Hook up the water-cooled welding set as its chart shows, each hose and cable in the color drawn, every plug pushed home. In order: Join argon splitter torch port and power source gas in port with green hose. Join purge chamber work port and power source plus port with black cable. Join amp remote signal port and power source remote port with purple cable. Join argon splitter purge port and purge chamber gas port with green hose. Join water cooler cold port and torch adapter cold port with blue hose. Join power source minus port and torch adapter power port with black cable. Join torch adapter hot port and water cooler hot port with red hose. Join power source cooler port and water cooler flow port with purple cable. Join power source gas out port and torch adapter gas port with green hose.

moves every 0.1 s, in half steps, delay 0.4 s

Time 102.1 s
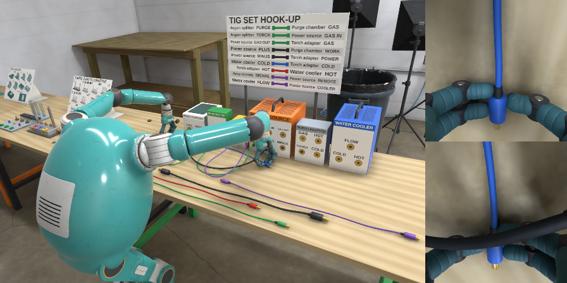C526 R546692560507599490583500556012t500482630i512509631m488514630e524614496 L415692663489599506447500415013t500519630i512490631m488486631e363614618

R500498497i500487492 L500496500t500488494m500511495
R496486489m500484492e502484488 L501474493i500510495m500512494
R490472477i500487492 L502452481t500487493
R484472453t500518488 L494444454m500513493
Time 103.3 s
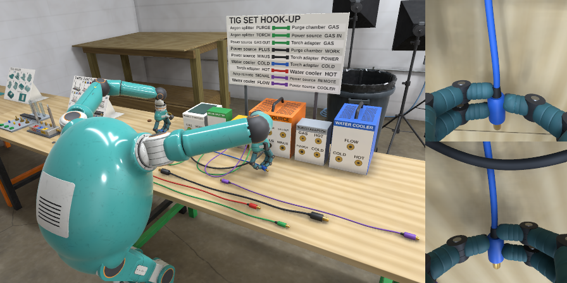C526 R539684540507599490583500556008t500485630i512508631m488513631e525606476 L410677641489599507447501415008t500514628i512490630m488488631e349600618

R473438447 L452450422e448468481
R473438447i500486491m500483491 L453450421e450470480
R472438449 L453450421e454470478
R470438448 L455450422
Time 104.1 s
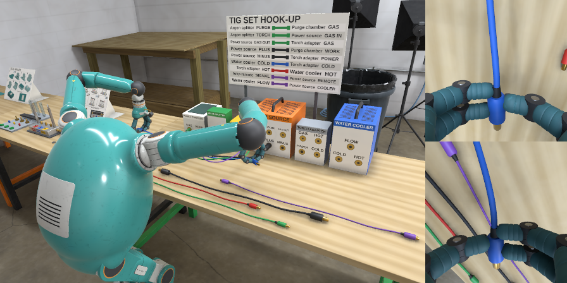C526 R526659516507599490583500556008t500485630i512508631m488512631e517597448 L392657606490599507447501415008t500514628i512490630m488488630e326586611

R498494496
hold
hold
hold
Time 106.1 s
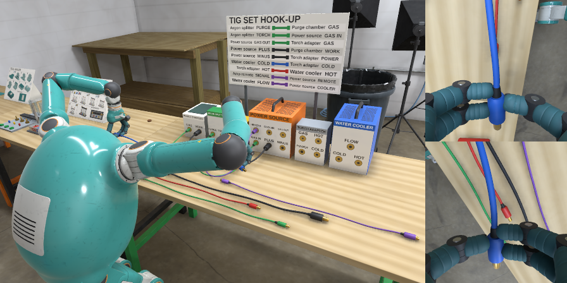C526 R511650489507599490582500557008t500485630i512508631m488512631e501595421 L374649575489599506447500415008t500514628i512490630m488488630e309582590

R461484538500464500500 L521484499500530500500
R460484540500462500500 L523486500500530500500
R458484538500462500500 L521486499500530500500
R460484537500462500500 L518484500500530500500
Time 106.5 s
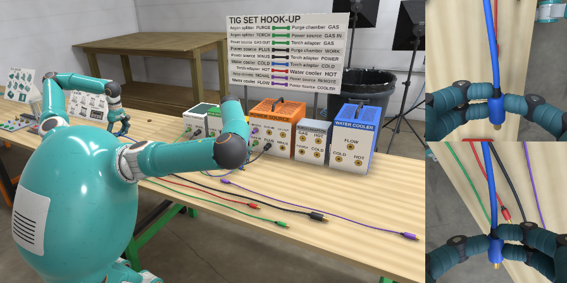C526 R509649491508599490578500562008t500485630i512508631m488512631e501595421 L375648575490599507442500419008t500514628i512490630m488488630e309582590

R458484538500462500500 L520484501500530500500
R458484538500462500500 L521486499500530500500
R460486540502462501500 L521486499500530500500
R461484538502462501500 L521484499498530499500
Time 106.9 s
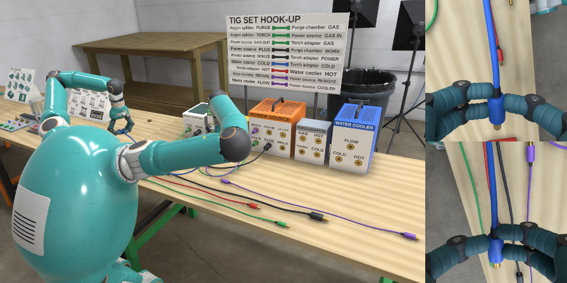C526 R500646500510599493558500582008t500485630i512508631m488512631e505595429 L380645575491599509425500434008t500514628i512490630m488488630e313581591

R460484537500462500500 L521484499498528499500e513490497
R458484538500462500500 L521486499500528500500
R458484538500462500500e504488552 L521486499501530498500
R461484538500462500500e501484550 L521484499500530500500
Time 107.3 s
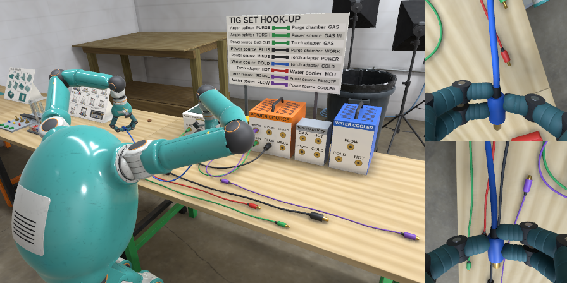C526 R491642508512599496532500595008t500485630i512508631m488512631e508594439 L384642575493599511412499452008t500514628i512490630m488488630e317580591

R460484537500462500500 L520484501500530500500
R460486537500462503500 L520486501500530500500
R461486538502462501500 L521486499500530500500
R461484538500462500500 L521484499500530500500
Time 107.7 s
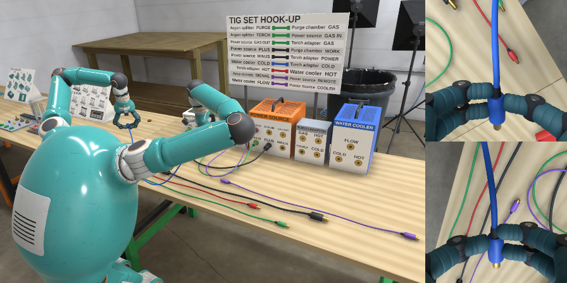C526 R483639517513599500504500600008t500485630i512508631m488512631e510592450 L389639575497599512404500473008t500514628i512490630m488488630e320579591

R458484538500462500500 L521486499500530500500
R458484538500462500500 L520486501500530500500
R460484537500462500500 L520484501498528499500
R461484538500464500500 L521484499498528499500
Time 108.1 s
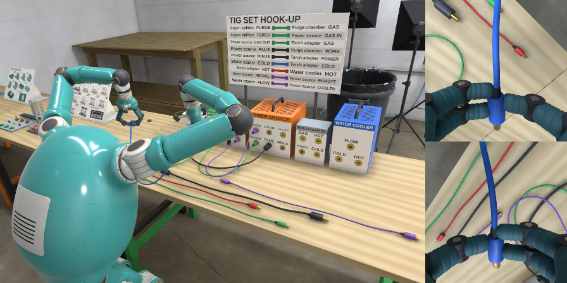C526 R474636525512599503475500597008t500485630i512508631m488512631e510590461 L394635575499599512400500495008t500514628i512490630m488488630e323578592

R461484538502462501500 L521486499500530500500
R461484538503462500500 L521486499500530500500e514494499
R460484537501462498500 L521484499501530498500e513494497
R458484538500462500500 L520484498501530498500e514496499
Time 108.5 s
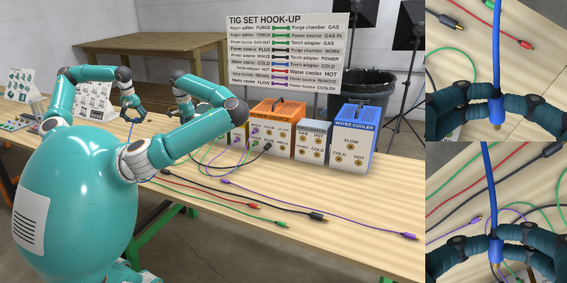C526 R465632533511599506449500586008t500485630i512508631m488512631e508589473 L398632575502599512401500517008t500514628i512490630m488488630e326578592

R461486538500464500500 L518486500500530500500e514502501
R466486532502468501500 L520486501500526500500e513498500
R481492518500480500500 L513492500500516500500
R493496505
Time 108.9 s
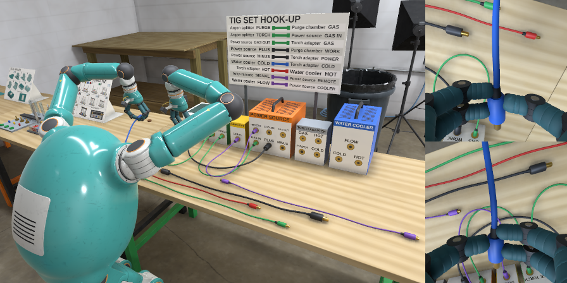C526 R457629541509599509427500568008t500485630i512508631m488512631e505588484 L403629575505599512408500539008t500514628i512490630m488488630e329577592

hold
R500500500
hold
hold
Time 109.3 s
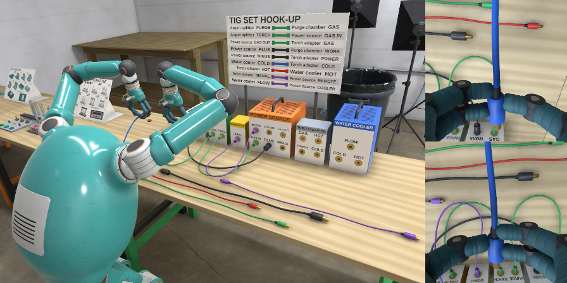C526 R451626547507599511415500553008t500485630i512508631m488512631e501587493 L406626575507599511415500553008t500514628i512490630m488488630e332577592

B501499500
B501497500
B501494500
B502492500
B503490500
B504487500
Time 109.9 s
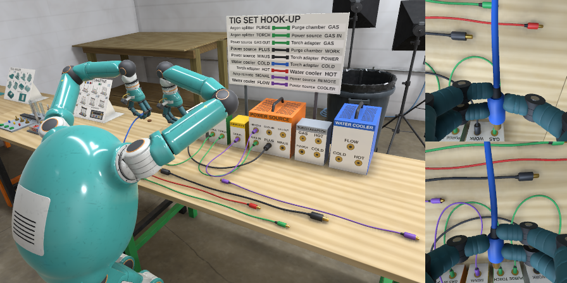C526 R451626547507599511415500553008t500485630i512508631m488512631e501587493 L406626575507599511415500553008t500514628i512490630m488488630e332577592

B504485500
B505483500
B505481500
B506478501
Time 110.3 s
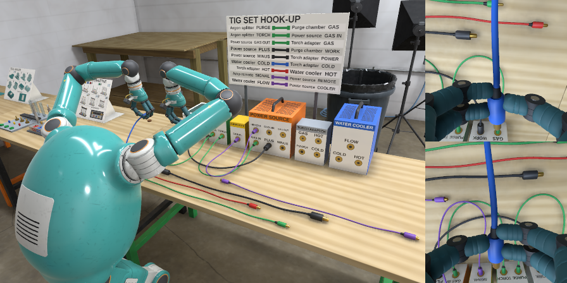C526 R455626546507599511415500553008t500485630i512508631m488512631e504587492 L410626574507599511415500553008t500514628i512490630m488488630e335577591

B506476501
B507475500
B507473500
B508471500
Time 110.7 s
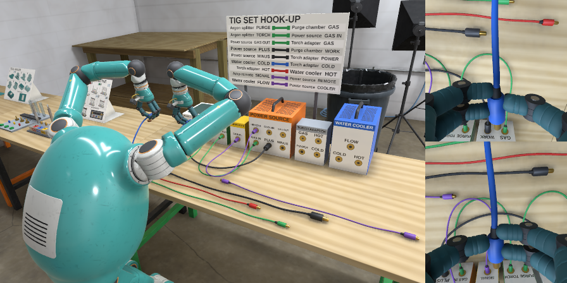C526 R462626544507599511415500553008t500485630i512508631m488512631e512587490 L418627572507599511415500553008t500514628i512490630m488488630e343577589

B508470500
B509468500
B509466501
B509465501
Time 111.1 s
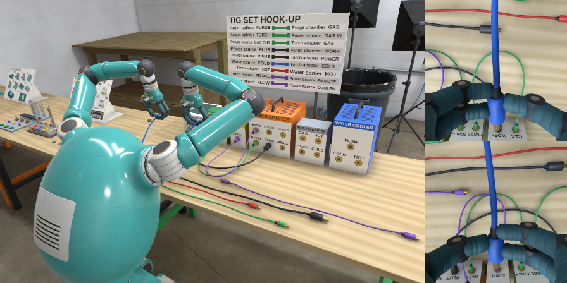C526 R473626540507599511415500553008t500485630i512508631m488512631e522587487 L429627568507599511415500553008t500514628i512490630m488488630e353577586

B510464500
B510463500
B510462501
B510462501
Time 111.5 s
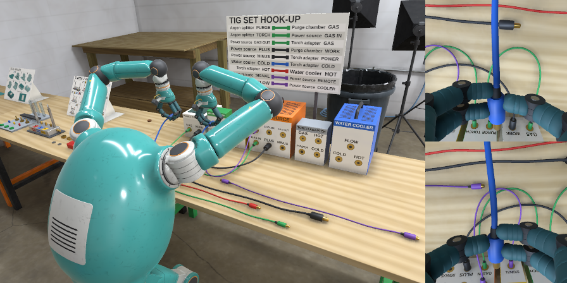C526 R487626536507599511415500553008t500485630i512508631m488512631e536587483 L443627564507599511415500553008t500514628i512490630m488488630e367577581

B511461500
B511460500
B511460500
B511459501
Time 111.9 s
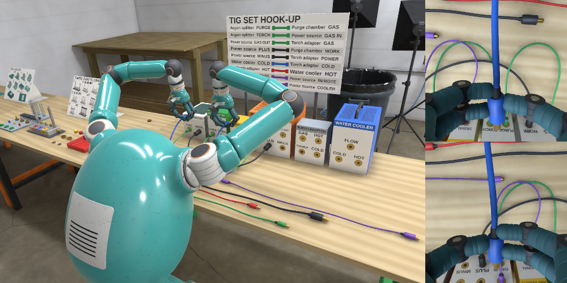C526 R503626531507599511415500553008t500485630i512508631m488512631e552587478 L459627559507599511415500552008t500514628i512490630m488488630e382577577

B511459501
B511460501
B511460500
B511460500
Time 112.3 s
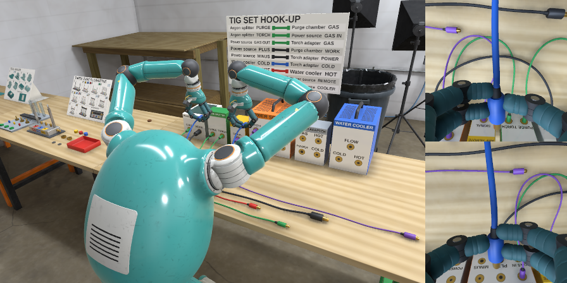C526 R521626526507599511415500553008t500485630i512508631m488512631e569587473 L476627554507599511415500552008t500514628i512490630m488488630e399577571

B511461500
B510461500
B510462501
B510463501
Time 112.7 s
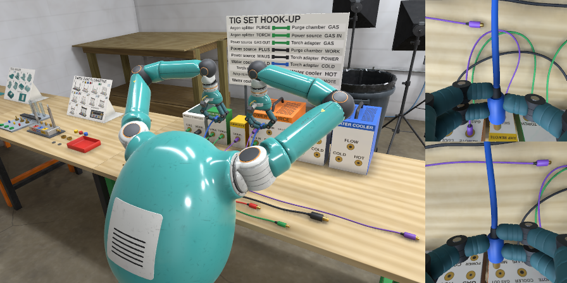C526 R538626521507599511415500552008t500485630i512508631m488512631e586587468 L493627549507599511415500552008t500514628i512490630m488488630e417577566

B510464500
B509465500
B509467500
B509468501
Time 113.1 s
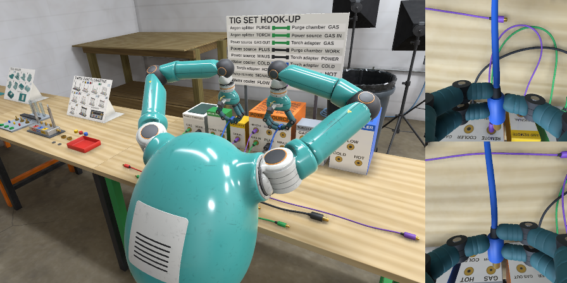C526 R554626516507599511415500552008t500485630i512508631m488512631e603587463 L510626544507599511415500552008t500514628i512490630m488488630e433577561

B508470501
B508471500
B507473500
B507475500
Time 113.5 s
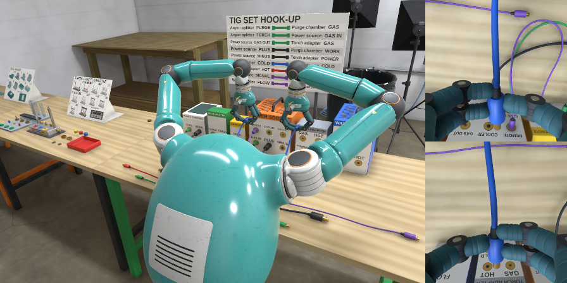C526 R569626512507599511415500552008t500485630i512508631m488512631e618587459 L524626540507599511415500552008t500514628i512490630m488488630e448577557

B506477500
B506479500
B505481500
B504483500
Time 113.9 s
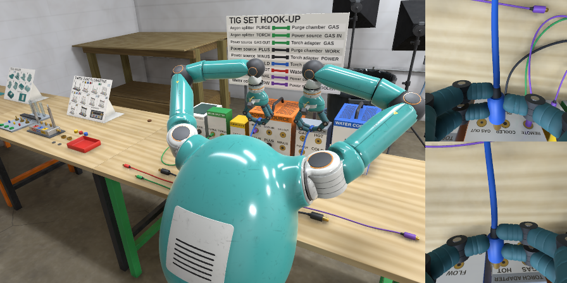C526 R581626509507599511415500552008t500485630i512508631m488512631e631587455 L536627536507599511415500552008t500514628i512490630m488488630e461577553

B504485501
B504487501
B503490500
B502493500
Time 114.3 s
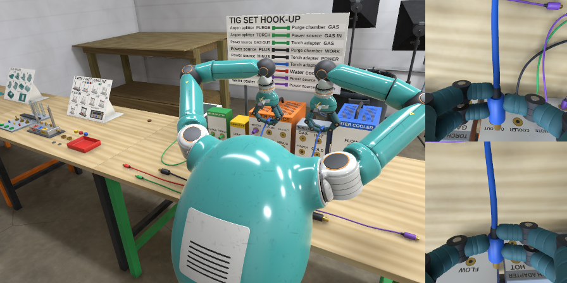C526 R590626506507599511415500552008t500485630i512508631m488512631e640587453 L545627534507599511415500552008t500514628i512490630m488488630e470577550

B501495500
B501497500
hold
hold
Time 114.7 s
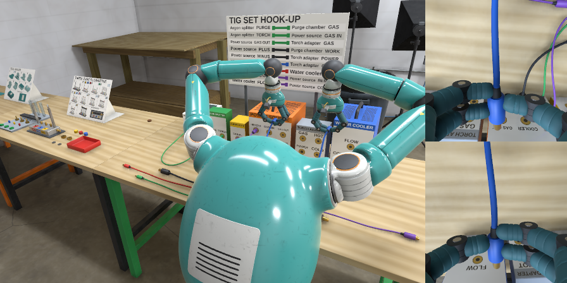C526 R595626505507599511415500552008t500485630i512508631m488512631e646587451 L550627532507599511415500552008t500514628i512490630m488488630e476577549

hold
hold
hold
hold
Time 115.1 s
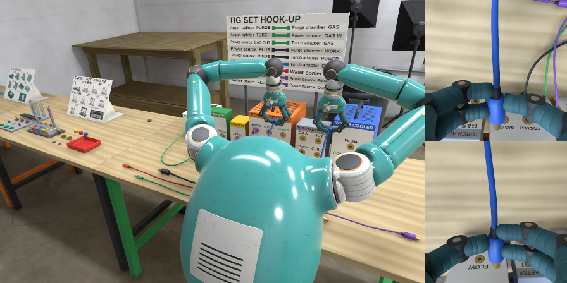C526 R596626505507599511415500552008t500485630i512508631m488512631e647587451 L551627532507599511415500552008t500514628i512490630m488488630e477577548

R507524508 L503506503
R515548517 L507514508
R523572526 L511522512
R527584530 L514528514
R528592533 L516534515
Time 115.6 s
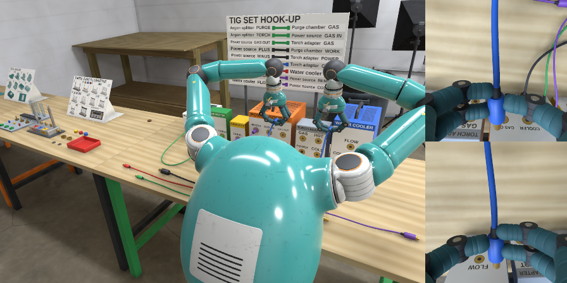C526 R596626505507599511415500552008t500485630i512508631m488512631e647587451 L551627532507599511415500552008t500514628i512490630m488488630e477577548

R528592533e512542504 L516536518
R528592533 L516538518
R527592530501500498500 L518538519500502500500
R524592530 L519538518e513510506
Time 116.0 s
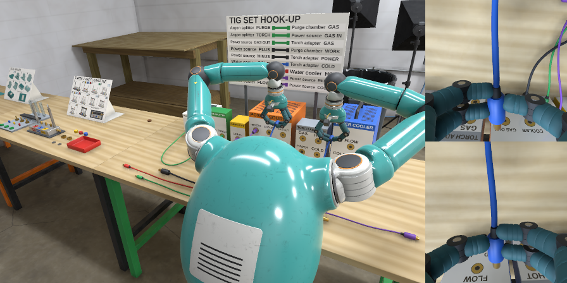C526 R600641509507599510415500552008t500485630i512508631m488512631e650595452 L553631534507599511415500552008t500514628i512490630m488488630e479580549

R523592529 L519538518
R522586530 L516532515
R520576532 L511532514
R524542537 L511522512
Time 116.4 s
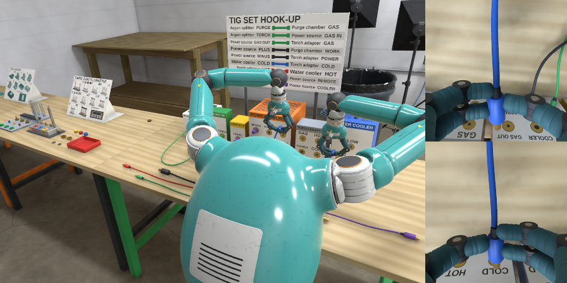C526 R606661516507599510414500552008t500485630i512508631m488512631e651605454 L557639538506599511415500552008t500514628i512490630m488488630e481584552

R525516539 L508516509
R515504525 L505508504
hold
hold
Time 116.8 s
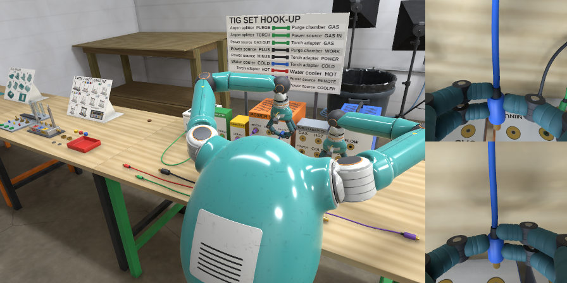C526 R611679523507599510414500552008t500485630i512508631m488512631e651615456 L560647542506599511415500553008t500514628i512490630m488488630e484587553

hold
hold
hold
R499498502
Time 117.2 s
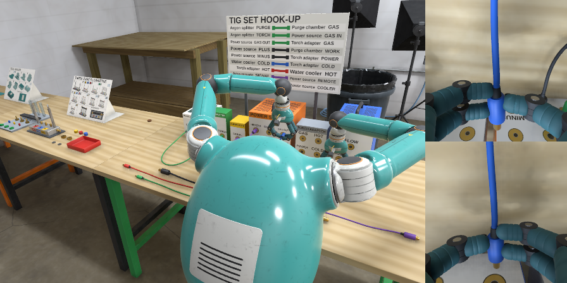C526 R614682528507599511414500552008t500485630i512508631m488512631e650617459 L562649543506599511415500553008t500514628i512490630m488488630e485588553

hold
hold
hold
R509496508
R517492514
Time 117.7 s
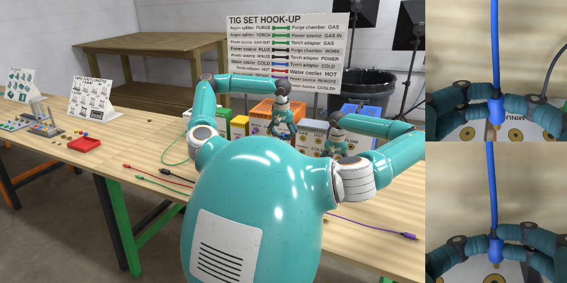C526 R614681529507599511414500552008t500485630i512508631m488512631e650617459 L562649543506599511415500553008t500514628i512490630m488488630e485588553

R519492518
R515496517
R512500517
R509500518
R510500519
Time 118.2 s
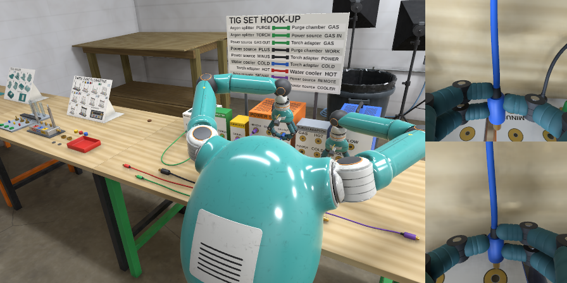C526 R616681530507599511414500552008t500485630i512508631m488512631e650616459 L562649543506599511415500553008t500514628i512490630m488488630e485588553

R512500520
R514498521503500500500
R515498523
hold
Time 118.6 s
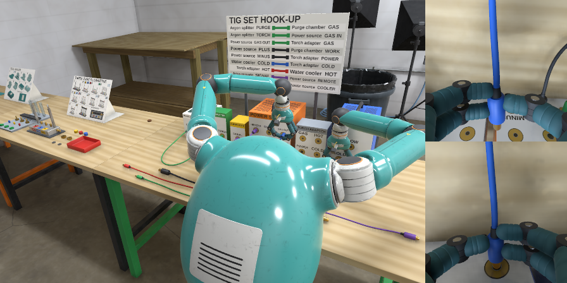C526 R619680534507599511414500552008t500485630i512508631m488512631e648617461 L562649543506599511415500553008t500514628i512490630m488488630e485588553

hold
R503500505
R498498499e503492497
R498498496500500500500e503492497
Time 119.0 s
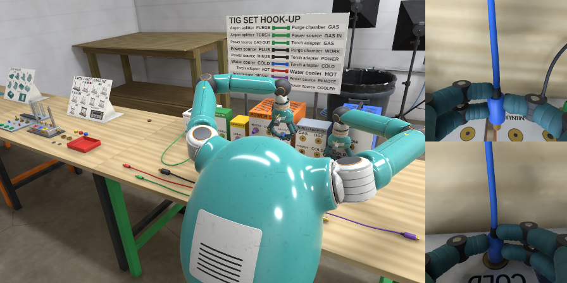C526 R621680537507599511414500552008t500485630i512508631m488512631e647617462 L561649542506599511415500553008t500514628i512490630m488488630e485588553

Re500496500
hold
hold
R498500499
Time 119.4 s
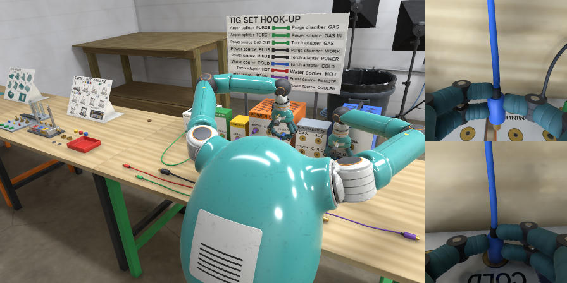C526 R621680537507599512414500552008t500485630i512508631m488512631e648617462 L562649543506599511415500553008t500514628i512490630m488488630e485588553

Rt500512491i500492494m500489493 L500500500
Rt500501498i500505498m500502497
Rt500492500i500513500m500510499
Rt500489500i500514500m500512499
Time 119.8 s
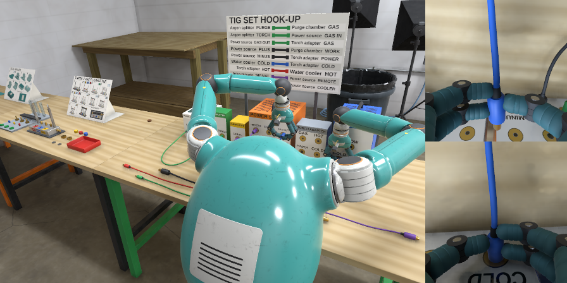C526 R621680537507599511414500551008t500485630i512508631m488512632e648616462 L562649543506599511415500553008t500514628i512490630m488488630e485588553

Rt500489501i500513501
R500500500t500495500i500506500m500505500
Rt500499500
hold
Rt500501500
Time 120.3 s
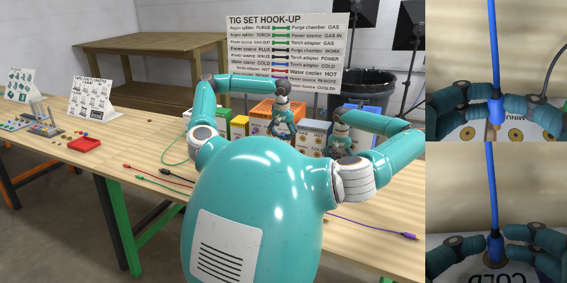C526 R621680537507599511414500551022t500480629i512518630m488519630e648616462 L562649543506599511415500553008t500514628i512490630m488488630e485588553

R498496499
R495474493
R491450482500502500500
R491432467500512500500
R495424452500522500500 L504502498
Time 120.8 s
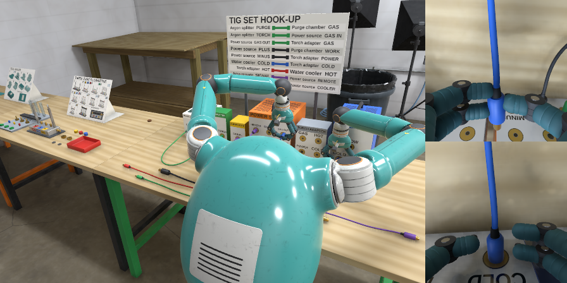C526 R621680537507599511414500551032t500475630i512523630m488524630e648616462 L562649543506599511415500553008t500514628i512490630m488488630e485588553

R498422442500530500500 L520514491500502500500
R500428436499534502500e517452454 L539528483500504500500
R506438430499536502500 L558540473500504500500
R512448425499538502500 L572548466501506498500
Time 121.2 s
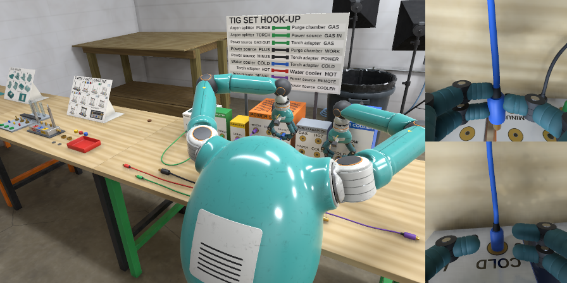C526 R619671533507599511416500555031t500475630i512523630m488524630e649612459 L562649543506599511415500553008t500514628i512490630m488488630e485588553

R521462417499538502500 L579554463501506498500e587522485
R526472411499536502500 L578556468501506498500
R529480407497536500500 L569564476501506498500
R529484410497536500500 L557574487
